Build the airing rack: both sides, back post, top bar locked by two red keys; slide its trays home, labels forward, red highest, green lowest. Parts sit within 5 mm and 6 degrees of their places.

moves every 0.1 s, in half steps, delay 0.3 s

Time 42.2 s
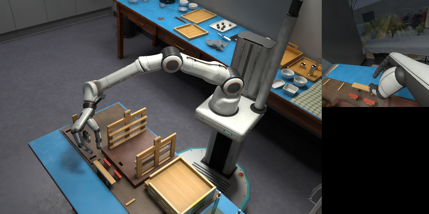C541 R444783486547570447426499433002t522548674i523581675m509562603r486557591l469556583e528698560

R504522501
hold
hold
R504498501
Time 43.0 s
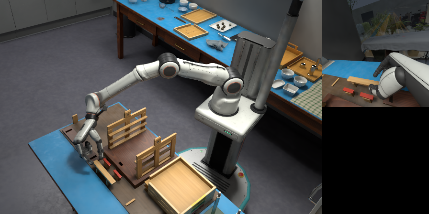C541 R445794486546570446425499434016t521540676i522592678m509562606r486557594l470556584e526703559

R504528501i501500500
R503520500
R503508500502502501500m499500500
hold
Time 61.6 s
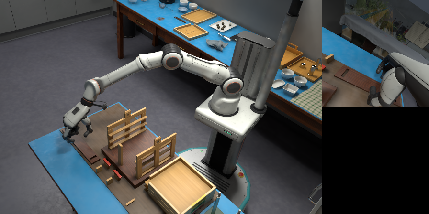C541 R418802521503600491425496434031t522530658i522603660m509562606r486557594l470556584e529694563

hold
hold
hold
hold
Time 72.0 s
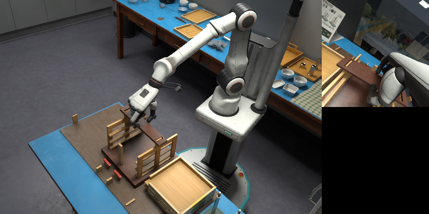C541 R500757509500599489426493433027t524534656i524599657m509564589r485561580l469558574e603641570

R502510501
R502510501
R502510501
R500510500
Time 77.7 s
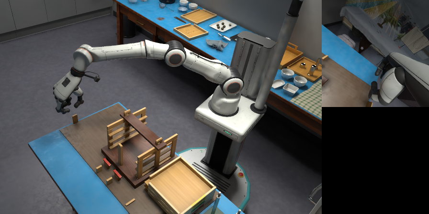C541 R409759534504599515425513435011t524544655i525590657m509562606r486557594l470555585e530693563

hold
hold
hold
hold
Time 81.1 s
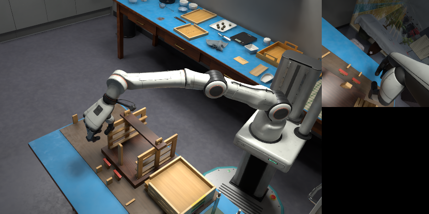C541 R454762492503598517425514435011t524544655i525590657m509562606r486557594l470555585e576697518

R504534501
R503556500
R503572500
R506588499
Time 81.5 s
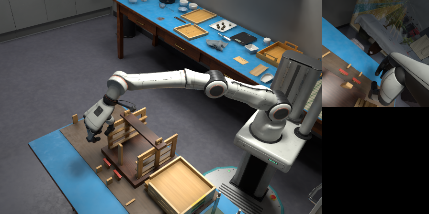C541 R454766492504598517425514435011t524544655i525590657m509562606r486557594l470555585e576697518

R506592499
R503590500
R503582500
R503560500
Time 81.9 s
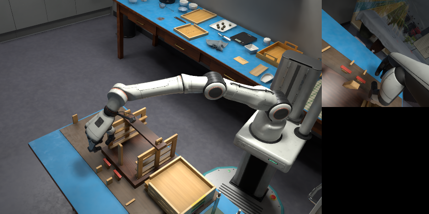C541 R454784492504598517425514435011t524544655i525590657m509562606r486557594l470555585e575700518

R503538500498500503500
R502516501
hold
hold
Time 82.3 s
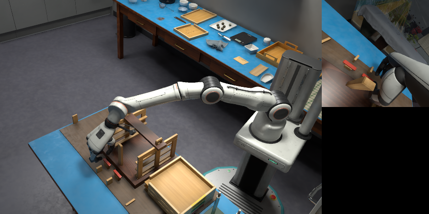C541 R454799492504599517425514435011t524544655i525590657m509562606r486557594l470555585e573706517

hold
R503508500502502501500
R503520500
R504522501
R503512500
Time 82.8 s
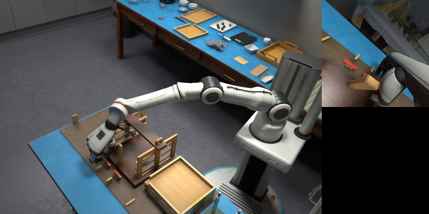C541 R454800492503599516425513435011t524544655i525590657m509562606r486557594l470555585e573706517

R503504500
hold
hold
hold
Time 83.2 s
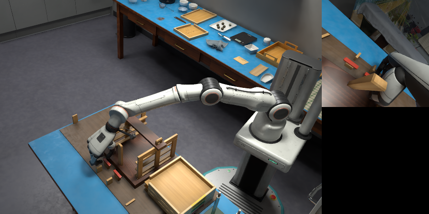C541 R454804492503599517424513436011t524544655i525590657m509562606r486557594l470555585e573707517

Rt500505500i500495500
hold
Rt500505500i501494500
Rt500503500i501494500
Ri501494500
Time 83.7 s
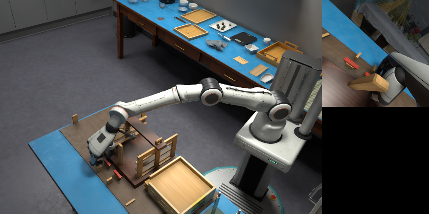C541 R454804492503599517424513436005t524547655i525586657m509562605r486557594l470555585e573707517

Rt500502500i500494500
Rt500503500i500494500
Rt500504500i500494499
Rt500500499i500498499
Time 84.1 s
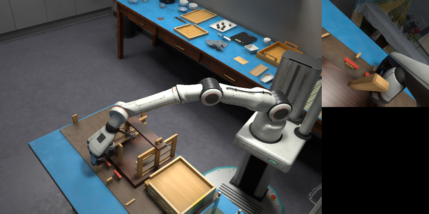C541 R454804492503599517424513436000t524550655i526580657m509562605r486557594l470555585e573707517

Rt501502498i501496497m500500498r500500498l501500498
Rt501504497i501495496m500499495r500500496l501500496
Rr500500496
Rt501506498i501495498m500500495r500500496l501501496
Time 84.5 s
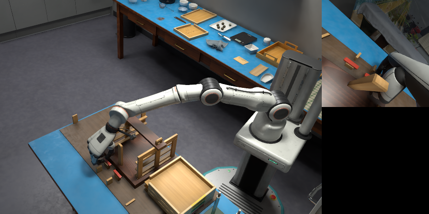C541 R454804492503599517424513436000t524550655i526578657m509561605r486557593l470555585e573707517

Rm500500495r500500496l501501496
Rr500500496
Rm500500496r500501496l500501497
Rm500500496r500501496l500501497
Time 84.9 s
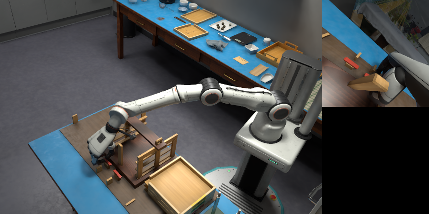C541 R454804492503599517424513436000t524550655i526578657m509561598r486557588l470556579e573707517

Rl502499499
Rl502499499
hold
Rl502499500
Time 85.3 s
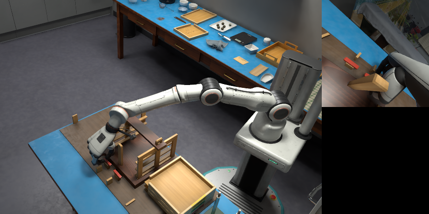C541 R454804492503599517424513436000t524550655i526578658m509561593r487558583l471557576e573707517

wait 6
R502488501
R502474501
R499452502500502500500
R494432501
R488410506
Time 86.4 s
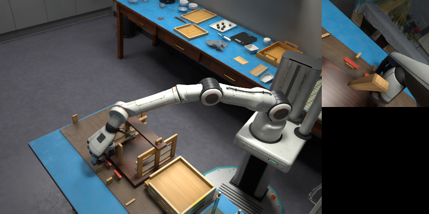C541 R454803492503599517424513436000t524550655i526578658m509561593r487558583l472556576e573706517

R486400515
R487396528498502499500
R490402537
R496422542
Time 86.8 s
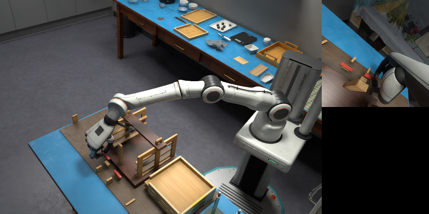C541 R452787493503599517424513437000t524550655i526578658m509561593r487558583l472556576e573704518

R504444541
R504452541500502497500
R508450549
R516454562e507474528
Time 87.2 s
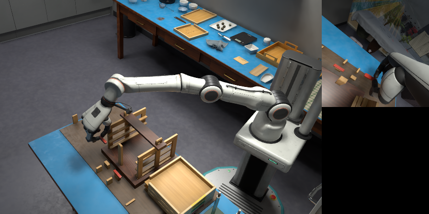C541 R449768501503599516423513437000t524550655i526578658m509561593r487558583l472556576e572706522

R522448574501502498500e518434533
R529454582e527426538
R534464585498502499500
R543476592498502499500
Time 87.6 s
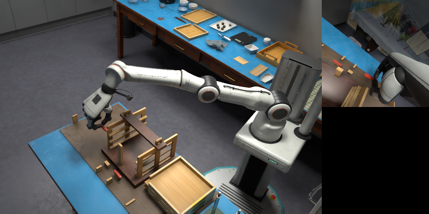C541 R450758513504599516423513438000t524550655i526578658m509561593r487558583l472556576e573703528

R549490592
R553512582500502500500
R554530568
R543540540500502497500
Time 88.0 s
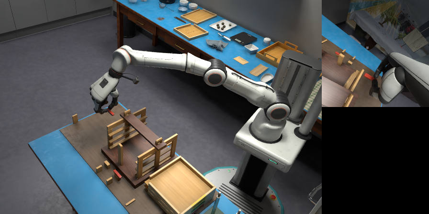C541 R458751532505599515422513439000t524550655i526578658m509561593r487558583l472556576e581686536

R528536513
R513522500
R506506499
hold
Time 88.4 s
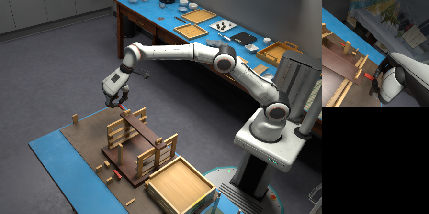C541 R467758544505599514421513440000t524550655i526578658m509561593r487558583l472556576e588677540

R503498500
hold
R502502494502502501500
R503504492503502500500
R506502492503502500500
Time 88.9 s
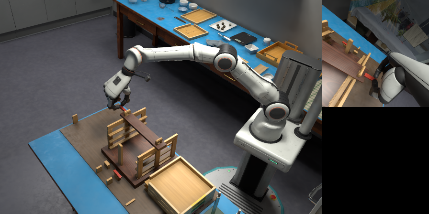C541 R468760544506599515421513440000t524550655i526578658m509561593r487558583l472556576e588677540

R509500492
R510498493
R510496493
R510498490
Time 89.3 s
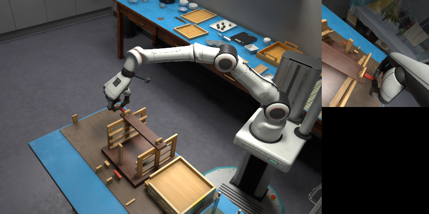C541 R469761543506599516420515441000t524550655i526578658m509561593r487558583l472556576e589676539

R510498490
R509498492
hold
hold
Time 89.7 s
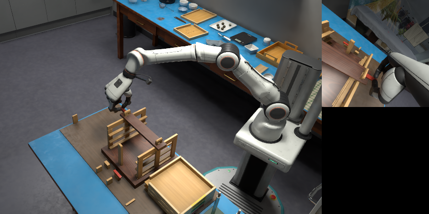C541 R470761541506599516420514441000t524550655i526578658m509561593r487558583l472556576e590673538

hold
R509498494
R514498488
R518498483
R518498483
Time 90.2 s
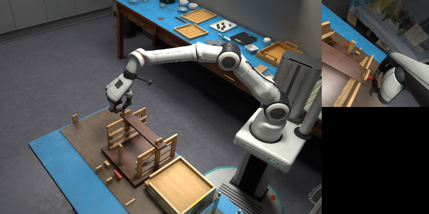C541 R471762540506599516420514441000t524550655i526578658m509561593r487558583l472556576e591673537

R515496486
R512498491
R506498495
hold
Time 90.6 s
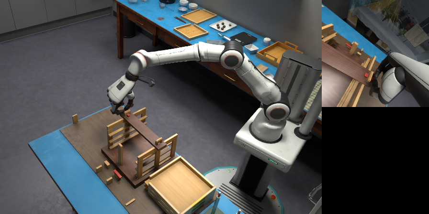C541 R474762537506599516420514441000t524550655i526578658m509561593r487558583l472556576e593669536

hold
hold
Rt500503499i500497499l500500501
Rt500499500i500499500l500500501
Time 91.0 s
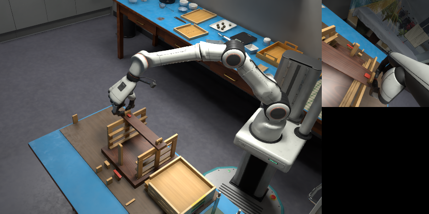C541 R475762536506599516420514441000t524550655i526578658m509561593r487558583l472556576e594669536

Ri500501500l501500500
Rt500498500i500502500l501500500
Rt500497500i500503500
Rt500497500i499504500
Rt500494500i499509499m500500505r500499503l500499502
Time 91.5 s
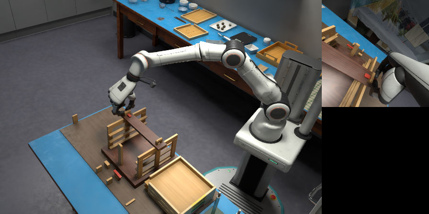C541 R475762536506599516420514441000t524550655i526578658m509561593r487558583l471556576e594669536

Rm500500508
Rm500500509r499501506l499501505
Ri500501500m500501507r499500506l500501505
Rt501500500m500500503r499500506
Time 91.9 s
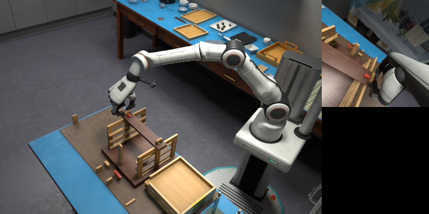C541 R475762536506599516420514441007t524545655i525585657m509561596r487557585l471555577e594669536

Rm500501503r500500503l500500503
Rr500500503l500500502
hold
Rr500500501
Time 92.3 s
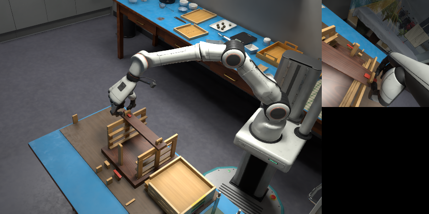C541 R475762536506599516420514441011t524542655i525588657m509561604r486557592l470556583e594669536

hold
R500488503t500498500i500501500
R494472508
R485450504t500499500
R474432491t500502500
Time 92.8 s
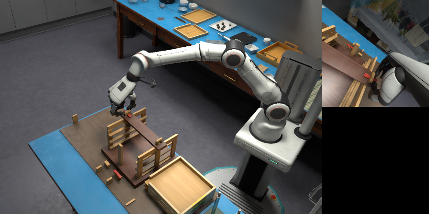C541 R475761536506599516420514441011t525542655i525588657m509562605r486557594l470556584e594669536

R466436462500498503500
R465462429502496504500
R467490403
R475508396502498504500
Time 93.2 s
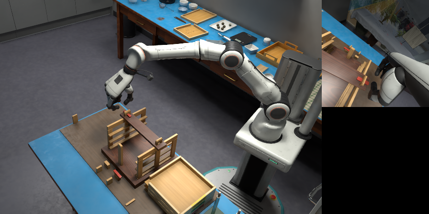C541 R469749534505599516420514441012t525543655i525589657m509562605r486557594l470556584e591671535

R484522398502496504500
R494530398502496504500
R501536398501498506500
R504540401501498506500
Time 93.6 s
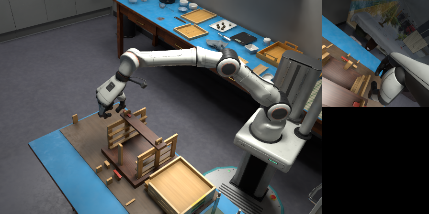C541 R463750512503598518422513439011t525543655i525589657m509562605r486557594l470556584e587676526

R512548404499496504500
R518556409499496504500
R524562418501498506500
R531568426501498506500
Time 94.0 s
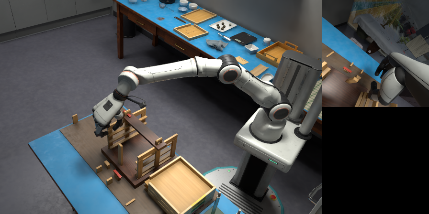C541 R463759490501598519423512438011t525543655i525589657m509562605r486557594l470556584e587678517

R534578438499496504500
R536588455
R532594474500498503500
R524592488
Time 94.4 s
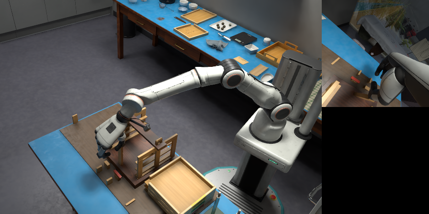C541 R469775473498598520424511436011t525543655i525589657m509562605r486557594l470556584e588678509

R518580496
R510558500499500502500
R504532501
R502514501
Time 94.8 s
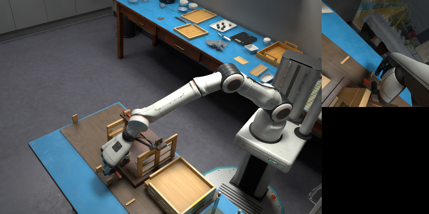C541 R473795469497598520424511436011t525543655i525589657m509562605r486557594l470556584e586681506

R502500501
hold
hold
R503508500499500502500
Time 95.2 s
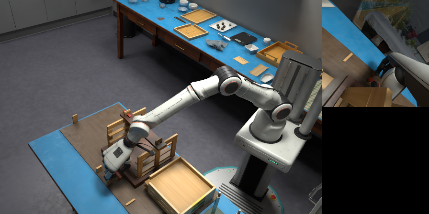C541 R473800469496598520424510436011t525543655i525589657m509562605r486557594l470556584e585683506

R504518501
R503520502
R502514501
hold
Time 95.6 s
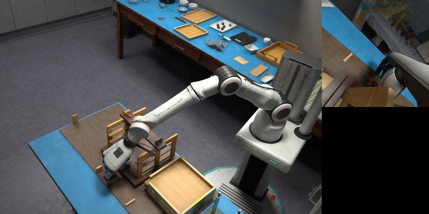C541 R474802469496598519424509436011t525543655i525589657m509562605r486557594l470556584e585684506

hold
hold
hold
Rt500503500i500497500
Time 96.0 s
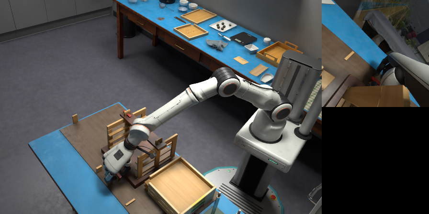C541 R474804469496598519424509436011t525543655i525589657m509562605r486557594l470556584e584685506

Rt500505500i500494500
hold
Rt500504499i501494499
Ri501494499
Rt500502500i501495500
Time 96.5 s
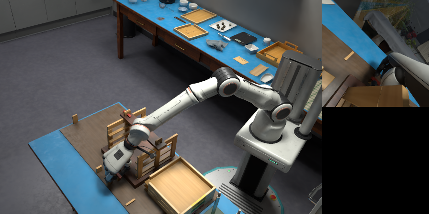C541 R474804469496598519424509436004t525547655i525584657m509562605r486557594l470556584e584685506

Rt499503500i500495500
Rt499504500i500495500
Rt500504500
Rt501502498i501498498m499500499
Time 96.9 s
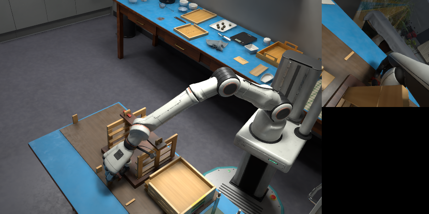C541 R474804469496598519424509436000t525550655i526578657m509562605r486557594l470556584e584685506

Rt501504497i501496497m500500496r500500496l501501497
Rm500499495l501501496
Rt501506498i501495498m500500495r500500496
Rm500500495r500500496l501501497
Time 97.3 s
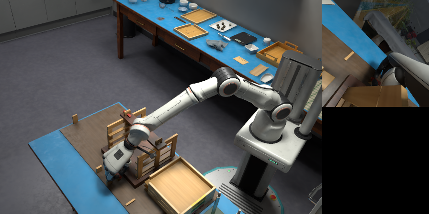C541 R474804469496598519424509436000t524550655i526578657m509562604r486557593l470556583e584685506

Rm500500496r500500496l501501497
Rm500500496r500501496l500501497
Rm500500496r500501496l500501497
Rm500500496l502499499
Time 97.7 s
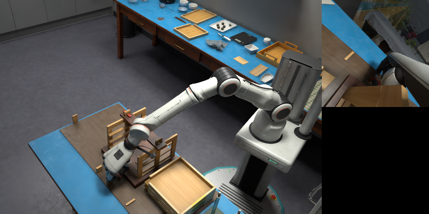C541 R474804469496598519424509436000t524551655i527578657m509562597r486557587l470557579e584685506

Rl502499499
hold
Rl502499500
Rr499500499
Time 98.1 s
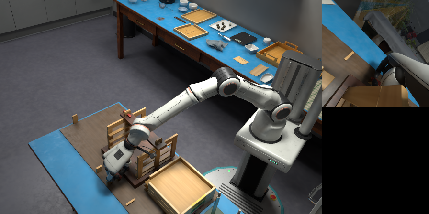C541 R474804469496598519424509436000t524551655i527578657m509561592r487558584l471557576e584685506

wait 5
R503488500
R503474500
R501452496
R500434493500502500500
R505414486
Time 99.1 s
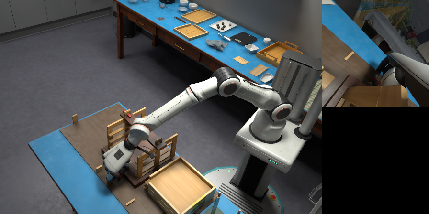C541 R474803469496598519424509436000t524551655i527578657m509561592r486557583l471557576e585684506

R514400481498502499500
R527392478
R540396480
R555408486501502498500
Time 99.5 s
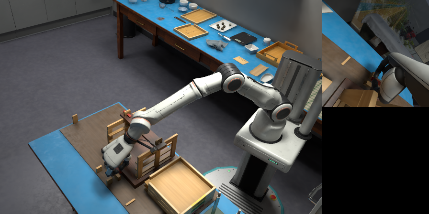C541 R474787467496598519423509436000t524551655i527578657m509561592r486557583l471557576e590676506

R569414492500502497500
R581426498500502497500
R591434505500502497500
R597450510
